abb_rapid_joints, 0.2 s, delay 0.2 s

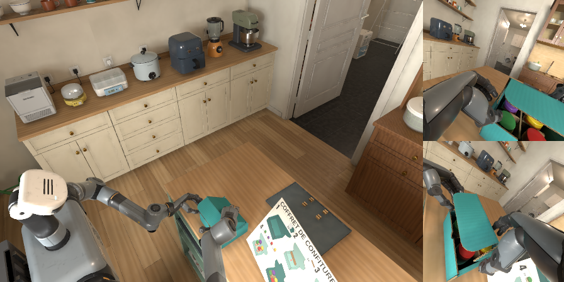R joints 62 72 -78 118 48 -31 41, 589 -110 153, 14 9 -99, 75 64 17, 74, tips 18 2 124, 28 95 125, 6 91 124, -16 90 121. L joints 20 46 -64 115 -33 -62 152, 551 53 118, 61 -58 -54, -73 -67 -12, 29, tips 17 -23 123, 25 -68 124, 6 -70 124, -15 -70 121. Torso joints 730. Base. Camera 212 -570 1162, 43 61 -66, 79 -61 -5
T_ROB_R: MoveAbsJ [61.8,72.4,-78.5,118.2,47.9,-31.1,40.6], vmax, fine, tool0;
T_ROB_R: g_MoveTo 74.2;
T_ROB_R: Set_thumb [18.4,1.9,123.7];
T_ROB_R: Set_index [27.9,94.5,124.9];
T_ROB_R: Set_middle [5.6,90.6,124.5];
T_ROB_R: Set_ring [-16.5,90.3,120.6];
T_ROB_L: MoveAbsJ [20.5,45.6,-63.6,115.1,-33.0,-62.4,152.2], vmax, fine, tool0;
T_ROB_L: g_MoveTo 29.2;
T_ROB_L: Set_thumb [16.6,-23.4,123.4];
T_ROB_L: Set_index [25.5,-68.2,124.3];
T_ROB_L: Set_middle [5.6,-70.1,124.4];
T_ROB_L: Set_ring [-14.6,-70.1,121.1];
Set_torso [730.1];
Set_base [0.0,0.0,0.0];

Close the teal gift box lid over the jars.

T_ROB_R: MoveAbsJ [74.2,68.8,-82.7,114.3,73.0,-44.5,35.7], vmax, fine, tool0;
T_ROB_R: g_MoveTo 83.3;
T_ROB_R: Set_thumb [17.3,-2.4,123.7];
T_ROB_R: Set_index [27.8,98.5,124.9];
T_ROB_R: Set_middle [5.6,96.5,124.5];
T_ROB_R: Set_ring [-17.5,96.2,120.6];
T_ROB_L: MoveAbsJ [13.9,52.4,-56.8,119.4,-32.3,-56.8,151.3], vmax, fine, tool0;
T_ROB_L: g_MoveTo 29.7;
T_ROB_L: Set_thumb [16.7,-22.8,123.3];
T_ROB_L: Set_index [25.5,-69.7,124.4];
T_ROB_L: Set_middle [5.6,-70.8,124.3];
T_ROB_L: Set_ring [-14.9,-70.2,121.3];
